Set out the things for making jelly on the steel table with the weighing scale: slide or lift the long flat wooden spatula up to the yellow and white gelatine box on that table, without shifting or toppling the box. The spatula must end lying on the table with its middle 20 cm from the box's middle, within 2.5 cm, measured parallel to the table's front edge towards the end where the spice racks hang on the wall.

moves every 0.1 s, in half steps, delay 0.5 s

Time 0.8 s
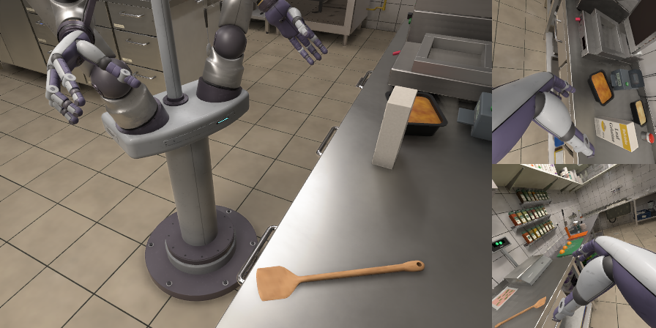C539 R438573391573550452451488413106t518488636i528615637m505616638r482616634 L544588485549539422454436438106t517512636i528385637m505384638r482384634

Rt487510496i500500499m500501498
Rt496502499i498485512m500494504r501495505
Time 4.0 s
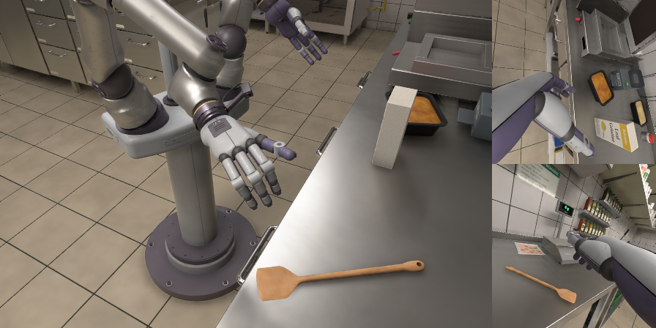C539 R509606362546579460517448416000t571605588i527598626m506603633r484597627 L544588485550539422454436438106t517512636i528385637m506384638r482384634

R543564476490488517500
R530554482492490513500
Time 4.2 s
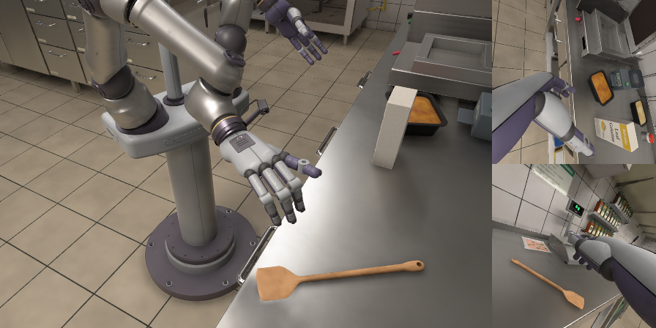C539 R517612358541582460527447419000t571605588i527598626m506603633r484597627 L544588485550539422454436438106t517512636i528385637m506384638r482384634

R517538488495492509500
R509524493497496506500
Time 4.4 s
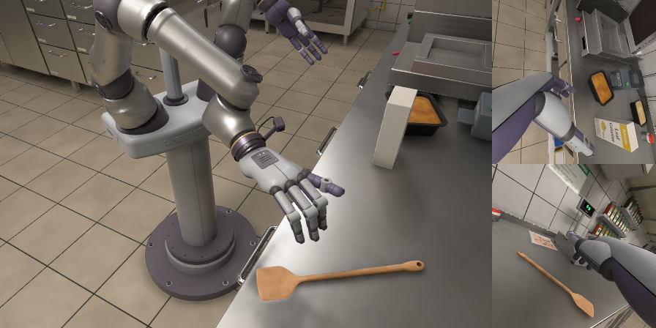C539 R524619354536584459536447423000t571605588i527598626m506603633r484597627 L544588485550539422454436438106t517512636i528385637m505384638r482384634

hold
hold
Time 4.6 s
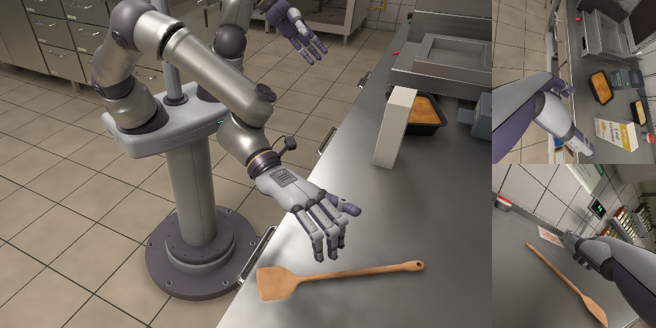C539 R532629350530585457546448428000t571605588i527598626m505603633r484597627 L544588485549539422454436438106t517512636i528385637m505384638r482384634

hold
hold
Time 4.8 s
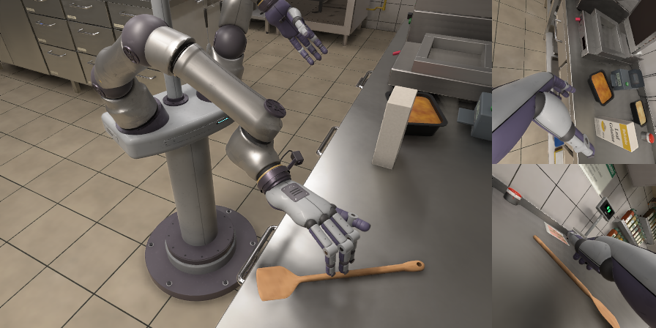C539 R534634349528586457550448431000t571605588i527598626m505603633r484597627 L544588485549539422454436438106t517512636i528385637m506384638r482384634

R498500502
R499502506
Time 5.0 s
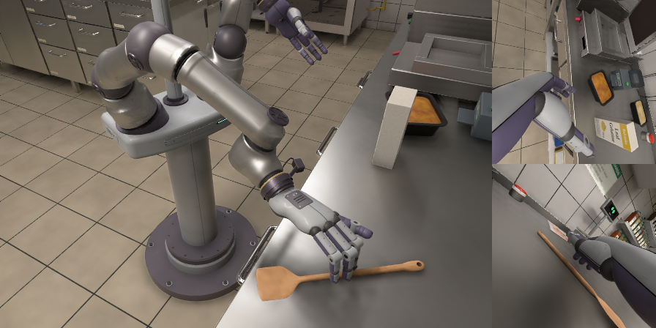C539 R535637348527586456553449432000t571605588i527598626m506603633r484597627 L544588485549539422454436438106t517512636i528385637m506384638r482384634

R497504508
R497504508
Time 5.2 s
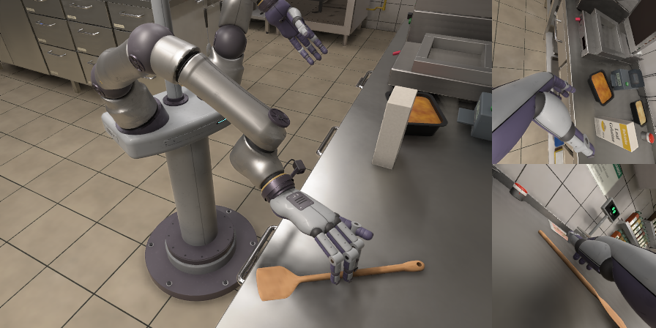C539 R535637348526586456553449432000t571605588i527598626m506603633r484597627 L544588485549539422454436438106t517512636i528385637m505384638r482384634

R497504508
R497504510
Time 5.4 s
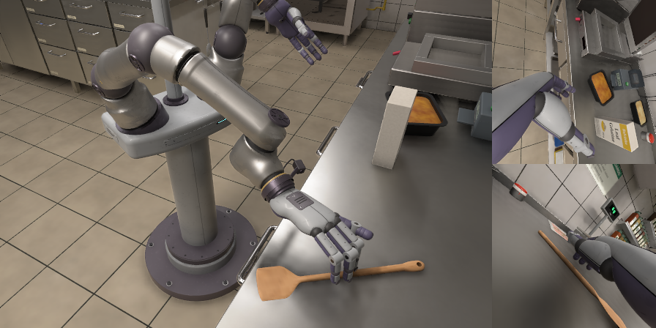C539 R535637348526586456553449432000t571605588i527598626m505603633r484597627 L544588485549539422454436438106t517512636i528385637m505384638r482384634

R497504508
R497506508
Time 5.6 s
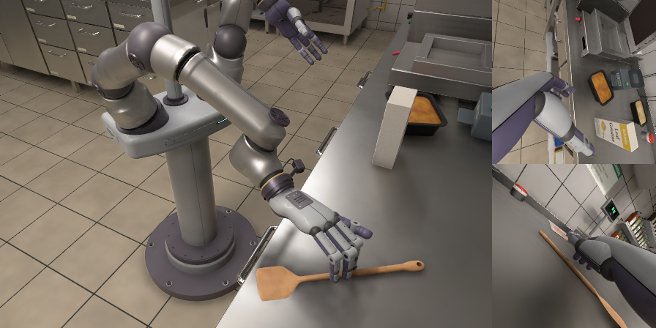C539 R535637349527586456553449433000t571605588i527598626m505603633r484597627 L544588485549539422454436438106t517512636i528385637m505384638r482384634

R499508508
R499508506
